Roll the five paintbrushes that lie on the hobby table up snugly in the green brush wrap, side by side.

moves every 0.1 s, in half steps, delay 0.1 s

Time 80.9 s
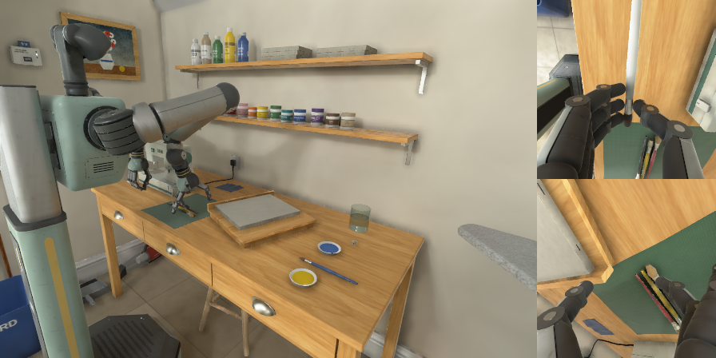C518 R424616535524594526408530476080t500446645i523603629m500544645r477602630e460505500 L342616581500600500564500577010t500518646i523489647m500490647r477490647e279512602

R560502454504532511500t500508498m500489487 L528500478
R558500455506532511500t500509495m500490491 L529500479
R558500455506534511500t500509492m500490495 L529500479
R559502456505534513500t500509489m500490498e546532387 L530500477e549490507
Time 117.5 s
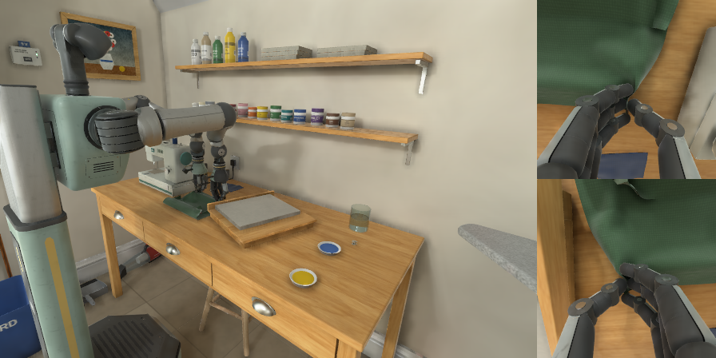C518 R440625575500600500424500565000t500492645i523500645m500509648r477497645e456521509 L408624603500600500424500565000t500510646i523499646m500493649r477501646e342519599

Rt500515492r500498499 Lt500481491
Lr500503499
Lt500484492i500502499
hold
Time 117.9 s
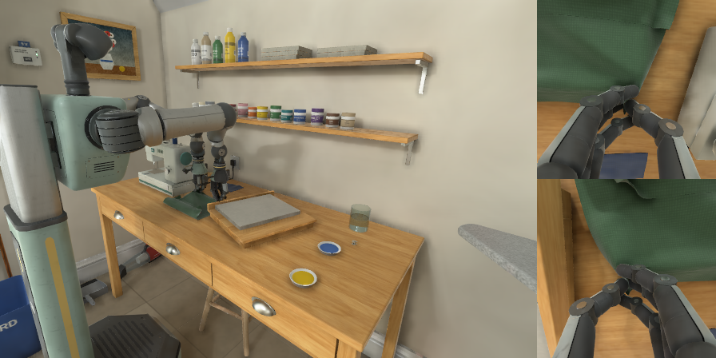C518 R440625575500600500424500565000t500494644i523497643m500510648r477493643e456521509 L408625604500600500424500565000t500506645i523506643m500490649r477508643e342519599

hold
hold
R489478487 L489478487
R478458472 L478458474
R461444454 L462444456
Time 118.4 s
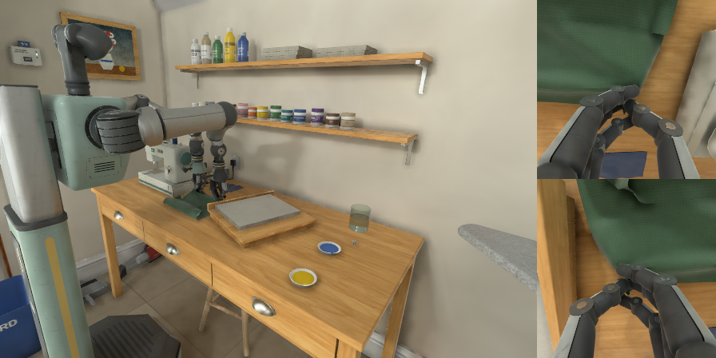C518 R439622573500600500424500565000t500494644i523497643m500511648r477493643e457520508 L407622602500600500424500565000t500506645i523507643m500490649r477508643e341518599

R449446439 L449446439
R440460430e521474469 L440460430
R437480428e514482478 L438480424
R437496427e506476485 L436496425
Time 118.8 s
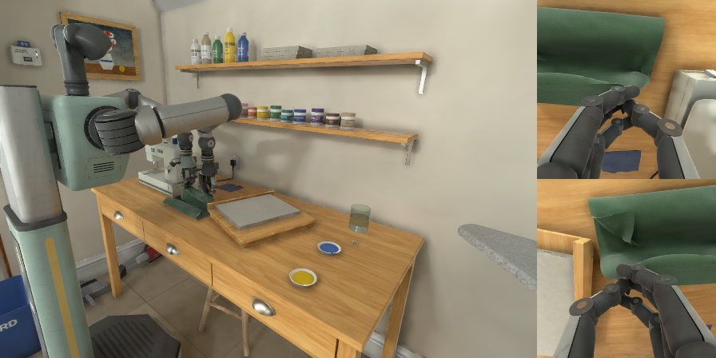C518 R428612560500600501424500565000t500494644i523497643m500511648r477493643e462513502 L396612589500600501424500565000t500505644i523507643m500490650r477508643e331512602

R440504430e500482494 L440506430
R446514436e503498497 L446514436
R453520444e504512501 L453520444
R460526450e502520506 L460526450
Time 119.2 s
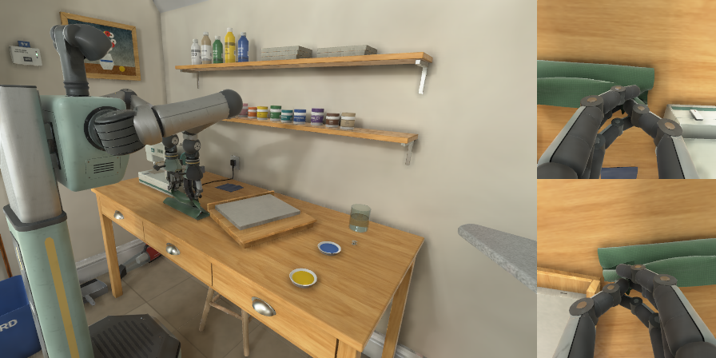C518 R416614545501600500424500565000t500494644i523497643m500511648r477493643e463510499 L383614574500600501424500565000t500505644i523507643m500490650r477508643e324512604

R464530455e499524509 L464530455
R471528465e497522510 L471528464498500501500
R475524470e497520510 L476522472
R481520477e498516507 L481518477
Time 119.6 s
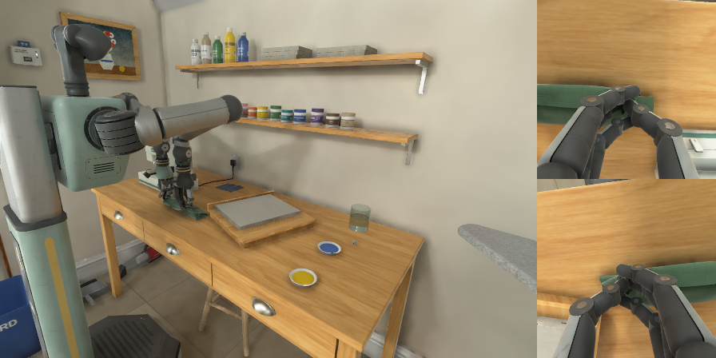C518 R408621537500600500424500565000t500494644i523497643m500511648r477493643e463515501 L376621566500600500424500565000t500505644i523507643m500490650r477508643e324517605

R485518480t500513493 L482518479
R490512484t500508495i500504501m500490496r500505501 L487512486t500492495i500495501m500513494r500495501
R494506489t500498499i500512503m500498498r500514503 L492506494t500502499i500486503m500503496r500485503
R497504491t500491501i500516504m500503499r500519504 L492504496t500510501i500481504m500497497r500482503
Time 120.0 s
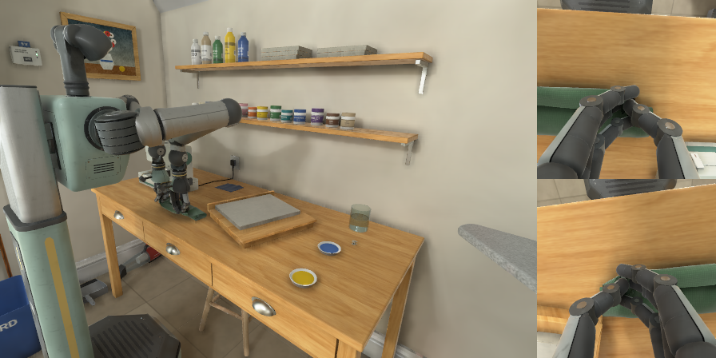C518 R406624533500600500424500565000t500494644i523498643m500511648r477495643e462517502 L373624562500600500424500565000t500505644i523505643m500489650r477506643e324520605

R499504492t500490501i500514502r500517503 L492504496t500511501i500483503m500496497r500482503
R499504492t500490501m500504499 L492504496t500512501
R496506489t500495501 L492506494t500506501
R490510482t500498500 L487510486t500502500m500499500
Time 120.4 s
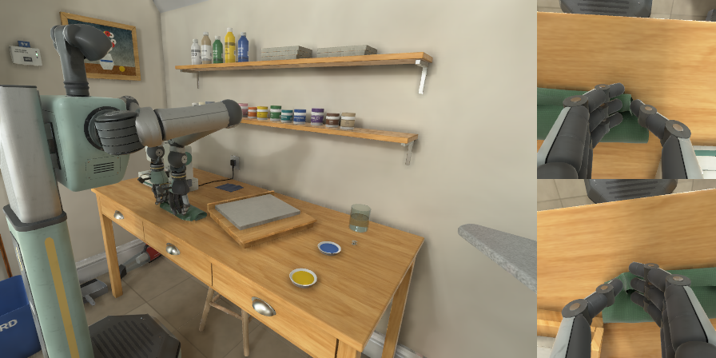C518 R405625532500600500424500565011t500485645i523513646m500513647r477513646e462518502 L372625562500600500424500565011t500515645i523487647m500486646r477487646e323521605

R483516476 L480516479
R478518472 L476516472e506510500
R475514470 L474514469
R477512470 L477512470
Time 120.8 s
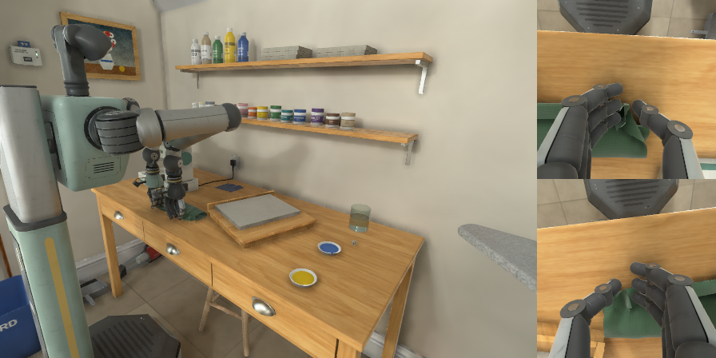C518 R402629527500600500424500565012t500484645i523514646m500514646r477514646e461521504 L367629557500600500424500565013t500516645i523486647m500486646r477486647e324523605

R480508473t500498500i500503500m500502500r500503500 L478508474t500502500i500498500m500498500r500498500
R485490482t500494500i500506500m500506500r500506500 L486490484t500505500i500494500m500495500r500494500
R492472490t500491500i500509500m500509500r500510500 L493472492t500508500i500491500m500491500r500491500
R496466495t500489500i500511500m500511500r500511500 L496466495t500511500i500489500m500489500r500489500
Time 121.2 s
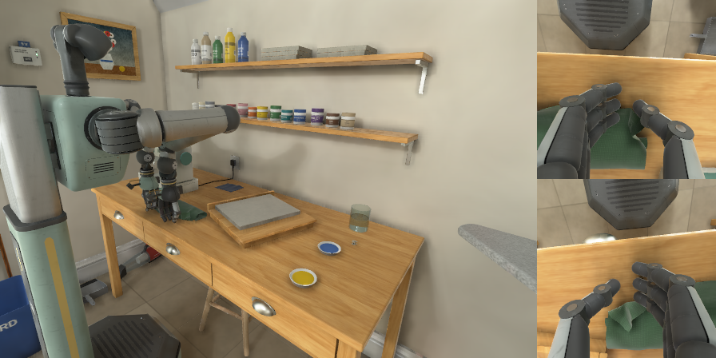C518 R398628522500600500424500565018t500481645i523517646m500517646r477517646e460523506 L364628553500600500424500565018t500519645i523483647m500483646r477483647e325525605

R499472496500498500500t500498500i500501500m500501500r500501500 L499472496500504500500t500501500i500499500m500499500r500499500
R504482505500484500500t500498500i500502500m500501500r500501500e502476495 L506482504500516500500t500502500i500499500m500499500r500499500
R512490515500470500500t500496500i500503500m500503500r500503500 L513490513500530500500t500503500i500497500m500498500r500498500
R513492521500464500500t500492500i500508500m500508500r500508500 L518492515500536500500t500508500i500492500m500492500r500493500
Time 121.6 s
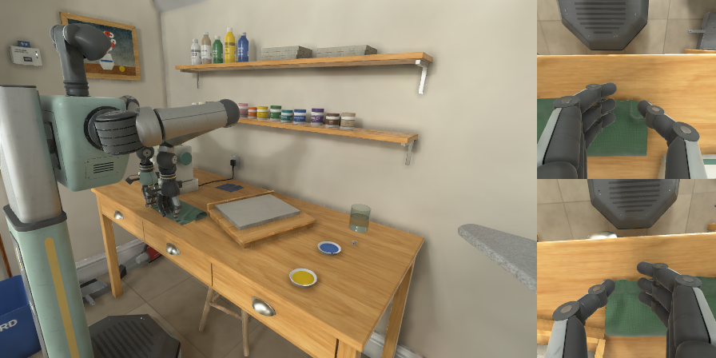C518 R398623523500600500419500558029t500476645i523523646m500522646r477522647e460518505 L364623554500600500430500571028t500524645i523478647m500478646r477478647e324520605

R513494521500462500500t500489500i500511500m500511500r500511500 L518494515500536500500t500510500i500490500m500490500r500490500e503486497
R513494519500462500500t500488500i500512500m500512500r500512500 L517494513500538500500t500512500i500489500m500488500r500488500
R514494516500464500500t500488500i500512500m500512500r500512500 L517492513500538500500t500512500i500488500m500488500r500488500
R515494518500464500500t500487500i500512500m500512500r500512500 L518492515502536499500t500513500i500488500m500488500r500488500
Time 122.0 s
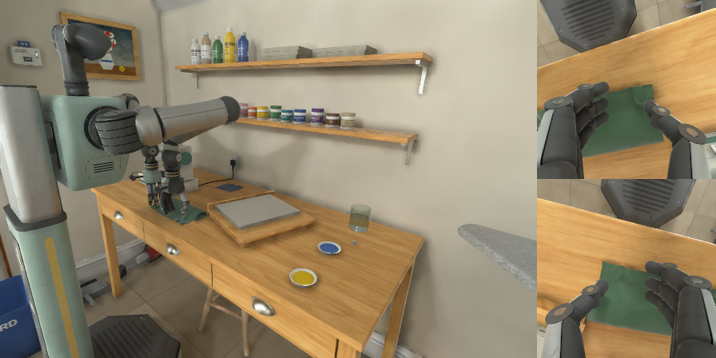C518 R401622527500600500405500532051t500465645i523534646m500534646r477534647e461516504 L368622557500600500453500588049t500534645i523467647m500467646r477467647e324518605

R513494519500464500500m500509500r500509500 L516494516502536499500t500511500i500490500m500490500r500490500
R513492519500464500500i500506500 L515494514500536500500
R515492518500462500500 L517494513500538500500
R515494518500462500500 L518494515500536500500
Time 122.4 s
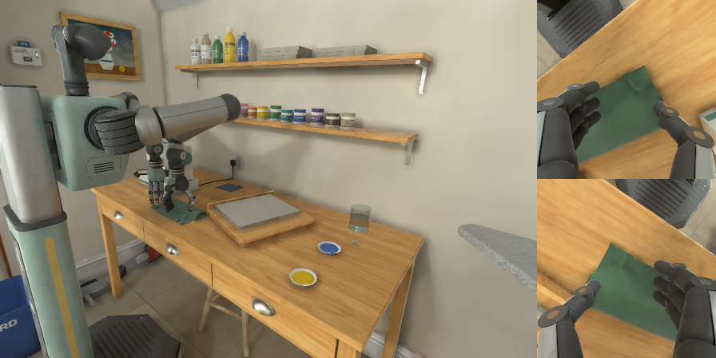C518 R405621532500600500400500505071t500455645i523544646m500544646r477544647e461514503 L372621561500600500479500598071t500545645i523456647m500456646r477456647e324516605

R513494519500464500500e497486499 L518494515500536500500i500499500r500499500
R513494519500464500500e496484499 L516492516500536500500
R513492519500462500500 L515492514500538500500e505486496
R513492519500464500500 L516494516500538500500e507486496
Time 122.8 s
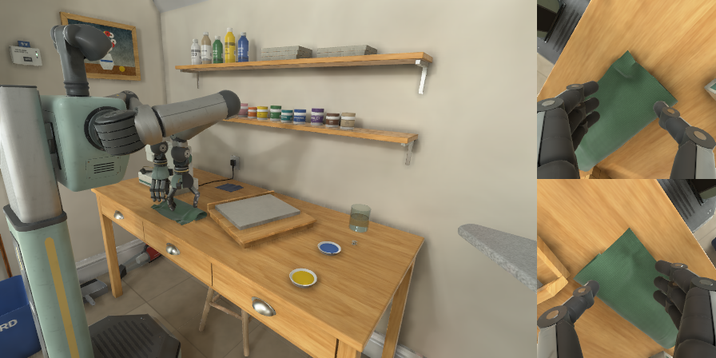C518 R408620537500600500403500476073t500454645i523545646m500544646r477544647e461511502 L376620565499600500507500600073t500546645i523456647m500456646r477456647e325515604

R515494518500464500500 L516494516500536500500
R515494518500462500500 L517494513499536498500
R513494521502462499500 L517494513499538498500
R513494519500464500500 L516492516502536499500
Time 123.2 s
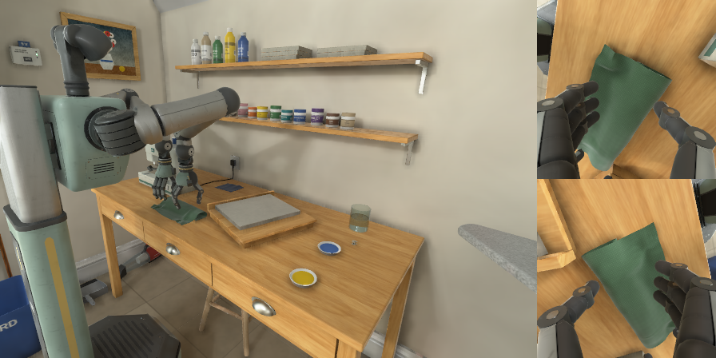C518 R411619541500600500414500450073t500454645i523545646m500544646r477544647e460508502 L380619568500600500535500594073t500546645i523456647m500456646r477455647e325512604

R515492518500464500500 L516492516502536499500
R515492518500464500500 L518494515500538500500
R512494517500466500500 L515494514500534500500
R506496511500478500500 L509496508500520500500
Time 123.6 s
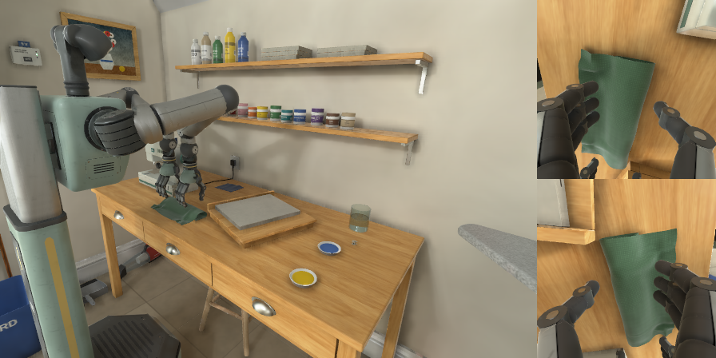C518 R414617546500600500431500428073t500454645i523545646m500544646r477544647e459506502 L383617572500600500560500580073t500546645i523456647m500456646r477455647e327511603

hold
L499498498
hold
R499504496i500499500 L499502498
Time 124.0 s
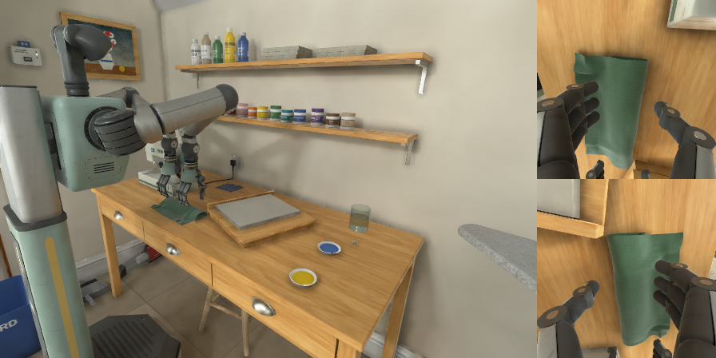C518 R414617547500600500435500424073t500454645i523545646m500544646r477544647e459506502 L384617573500600500565500576073t500546645i523455647m500456646r477455647e327510603

R496524495499500503500 L501524497499500503500e515512499
R494546496495500504500 L501546497495500504500e523526499
R497556497495500504500 L501556497495500504500
R496556495497500503500e493538517 L502556499497500503500
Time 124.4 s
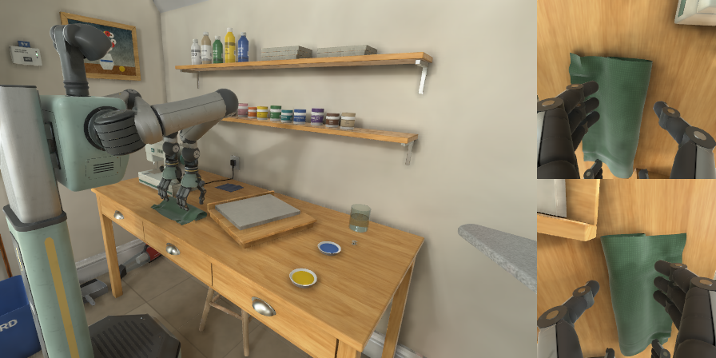C518 R414624546498600497436496424073t500454645i523544646m500544646r477544647e459510504 L384624573498600498564503576073t500546645i523455647m500456646r477455647e329513603

R496542495 L501542497
R497526497 L499526496500500500500
R499512498 L499512496
hold
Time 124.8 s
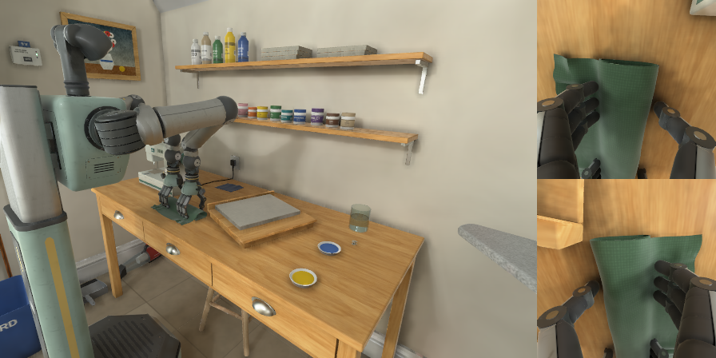C518 R413632546497600497435496424073t500454645i523544646m500544646r477544647e458516507 L385632573497600497564504576073t500546645i523455647m500456646r477455647e332519603

Rt500504500i500496500m500496500r500497500 L499506498t500496500i500503500m500504500r500503500
Rt500507500i500493500m500493500r500493500 Lt500492500i500507500m500507500r500507500
Rt500510500i500490500m500489500r500490500 Lt500489500i500510500m500510500r500510500
Rt500513500i500488500m500488500r500488500 Lt500488500i500511500m500512500r500512500
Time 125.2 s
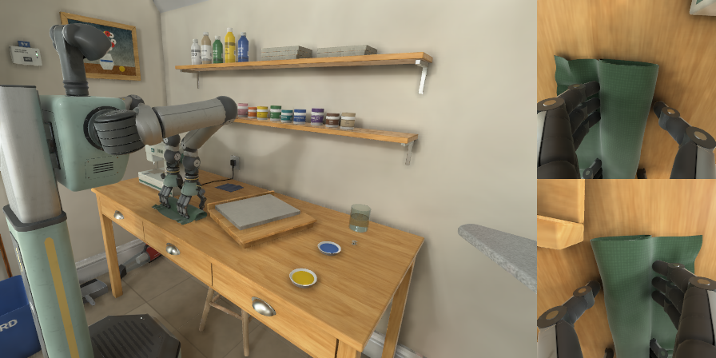C518 R413632546498600498435497424067t500456644i523540646m500540646r477541647e458516507 L385632573498600498564503576067t500545645i523459647m500460646r477459647e332519603

Ri500488500m500488500r500488500 Lt500488500i500512500m500512500r500512500
R496504493t500512500i500488500m500488500r500488500 Lt500488500i500512500m500512500r500512500
Rt500512500i500488500m500488500r500488500 Lt500488500i500512500m500512500r500512500
Rt500512500i500488500m500488500r500488500 Lt500488500i500512500m500512500r500512500
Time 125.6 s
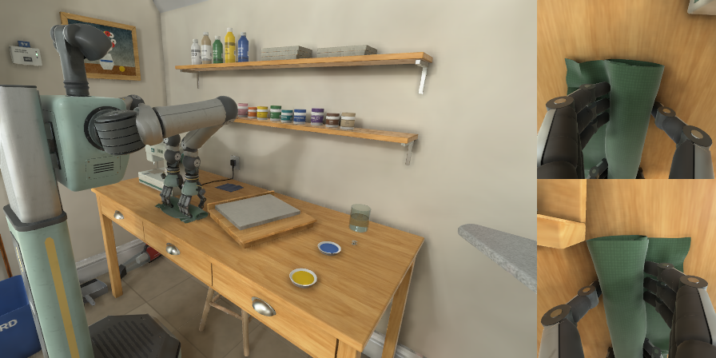C518 R414632547498600498435497424049t500461645i523528647m500528647r477528647e458516507 L385632573498600498564503576049t500539645i523472647m500472647r477472647e332519603

Rt500502500i500499500m500499500r500499500 Lt500498500i500502499m500501500r500502499
Rt500506499i500499499m500498499r500498499 Lt500494499i500503499m500501499r500503499
Rt500510499i500497499m500497499r500496499 Lt500490499i500504499m500503499r500504499
Rt500512498i500495499m500495499 Lt500488498r500506499
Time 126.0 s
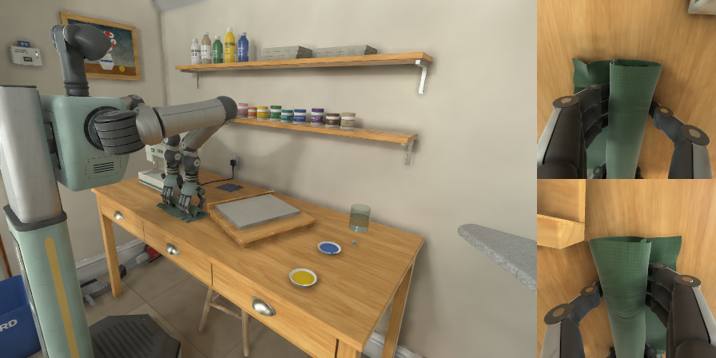C518 R413632547498600498435497424038t500465645i523522646m500522646r477522646e458516507 L385632573498600498565503576040t500536645i523479646m500478646r477478646e332519603

Rr500495499 Li500504499
Ri500497499 Li500503499m500503499
Rt500507499i500497499m500497499r500497499 Lt500493499i500503499m500503499r500503499
Ri500497500m500497500r500497500 Lt500494499
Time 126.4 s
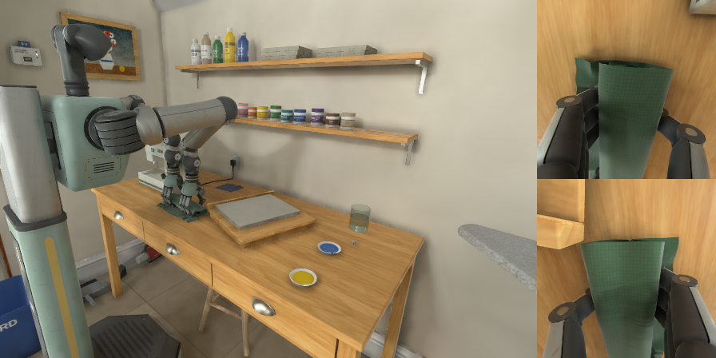C518 R413632546497600497435496424026t500474643i523518645m500518646r477517646e458516507 L385632573498600497565504576028t500528643i523483646m500482645r477483646e332519603

Li500503500
Rt500505500i500497500m500497500r500497500 Lt500495500m500502500r500503500
Ri500497500m500497500 Li500502500
Rt500505500r500497500 Lt500496500i500502500m500502500
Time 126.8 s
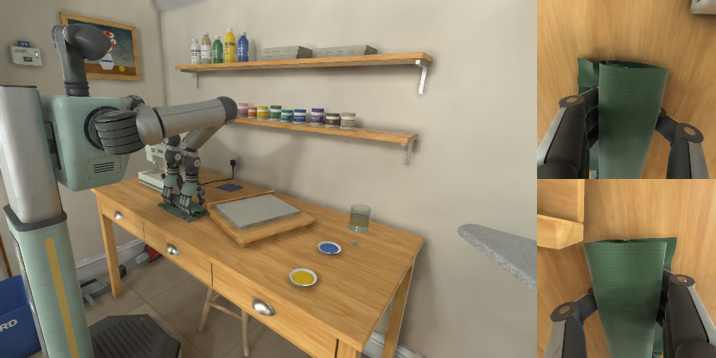C518 R413632546497600497435496424020t500477643i523515645m500515646r477514646e458516507 L385632573497600497565504576022t500524643i523486645m500485645r477485645e332519603

Ri500497500m500497500 Lt500495500i500502500m500503500r500503500
R497500497t500505499m500497499r500497499 L495500498i500502500
R492490503t500505499i500497499m500497499r500497499 L489488504
R489476512500500500500m500497499r500497499 L487474513500500500500t500496499i500503499m500503500r500503499
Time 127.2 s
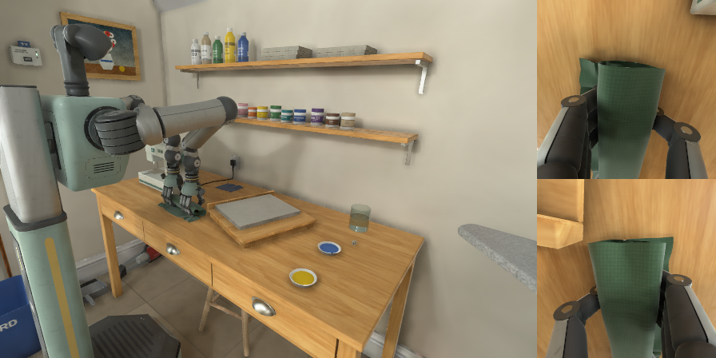C518 R413632546497600497435495424014t500480643i523512645m500512645r477511645e458516507 L384632573497600497565504576016t500521643i523488645m500487645r477488646e332519603

R496462518510500492500t500504500i500498500 L498464518508500493500t500496499r500503499
R506456517518500485500i500498500m500498500r500498500 L506458517518500485500i500504499m500503500
R512456517523500480500i500498500m500498500r500498500 L512456517523500480500i500503500r500503500
R517456518526500478500t500503499i500498500m500497500r500498500 L517456518526500478500t500497500m500502500
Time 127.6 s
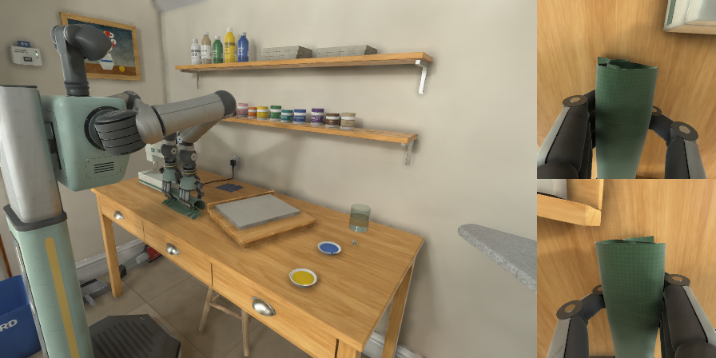C518 R413624551504600506436507424009t500483643i523510645m500510645r477509645e456511507 L385624577505600506565493576011t500518643i523490645m500490645r477490645e327515604

R517458519526500478500i500497500r500497500 L517458519528500478500i500502500r500502500
R517460519526500476500e477464508 L519458519526500478500t500497500i500502500m500502500r500502500e498472494
R515462518524500479500t500501500i500499500e474468511 L517462518524500479500i500503500m500502500r500502500e500476494
R513466514521500482500t500499501m500499501r500500501 L513466514521500480500r500502500e499484496
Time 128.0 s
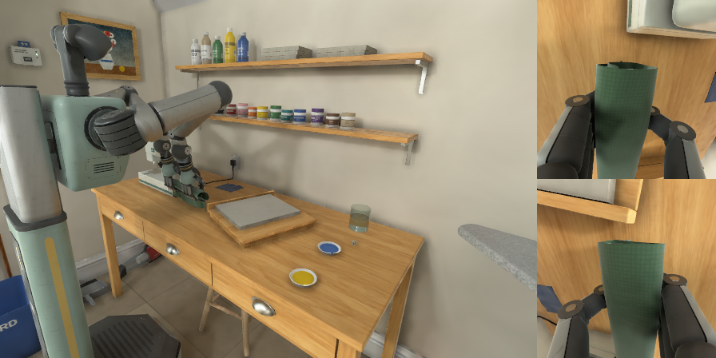C518 R417615556521594525439533428005t500485642i523507645m500508645r477507645e453503508 L389615582521595525561467572007t500516643i523492645m500492645r477492645e325509603

R509480508513500489500i500501501m500500501 L508480506511500490500t500499500
Rt500498502 Lt500501500i500501500
Rt500498501 L502500499502500499500t500502501m500500501r500500501
L499500498i500500501
